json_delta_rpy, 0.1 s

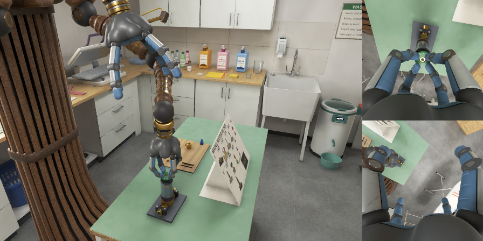R 713 -292 647, 34 -3 -94, -16 -99 -3, 195, tips 0 -110 179, 109 0 179, 0 109 179, -109 0 179. L 683 -109 192, 0 0 -100, 60 80 0, 26, tips 0 22 178, 24 -1 178, -1 -24 178, -24 1 178. Base. Camera 1048 -891 847, -32 84 -43, 94 35 0

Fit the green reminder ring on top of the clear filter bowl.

{"left": {"position": {"x": 0.0, "y": 1.0, "z": -1.9}, "grip": 0.06}}
